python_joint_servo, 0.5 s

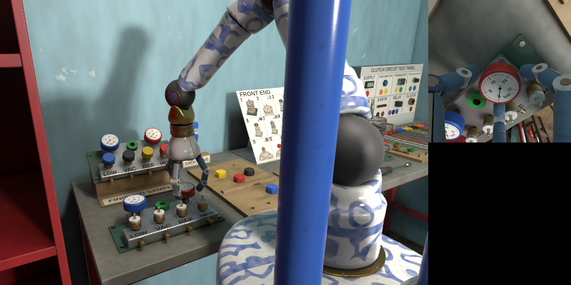R joints 8 34 40 115 -32 43 -154, 439 169 54, 0 -1 -100, -90 -44 0, 61, tips 0 -39 146, 33 19 146, -34 19 146. Torso joints 513. Base. Camera -306 328 407, 91 -30 -29, -31 -95 -1
arm.servo_j([0.142, 0.593, 0.699, 2.002, -0.566, 0.748, -2.695])
arm.gripper.move(0.061)
arm.move_thumb(0.000, -0.039, 0.146)
arm.move_index(0.033, 0.019, 0.146)
arm.move_middle(-0.034, 0.019, 0.146)
torso.move(0.513)
base.move(0.000, 0.000, 0.000)

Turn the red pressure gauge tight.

arm.servo_j([0.206, 0.627, 0.783, 2.004, -0.638, 0.771, -2.881])
arm.gripper.move(0.059)
arm.move_thumb(0.000, -0.037, 0.146)
arm.move_index(0.031, 0.018, 0.146)
arm.move_middle(-0.032, 0.018, 0.146)
